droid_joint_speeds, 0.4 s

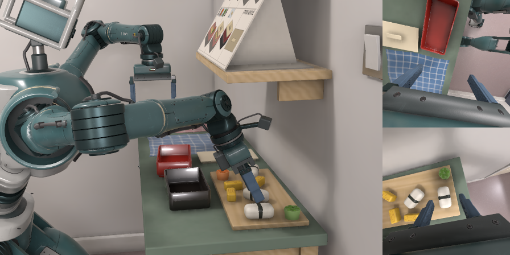R joints 121 66 -119 114 -98 69 52, 493 -316 880, 42 -3 -91, -6 -100 0, 61. L joints 145 55 -119 123 -55 90 -35, 330 220 980, 0 0 -100, -100 9 0, 110. Torso joints 248. Base. Camera 193 -1305 1281, 16 96 -24, 99 -17 -2

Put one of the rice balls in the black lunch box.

[-0.06, -0.03, -0.01, -0.01, -0.04, -0.05, 0.04, 0.47, 0.00, 0.00, 0.00, 0.00, 0.00, 0.00, 0.00, 0.00, 0.000, 0.000, 0.000, 0.000]
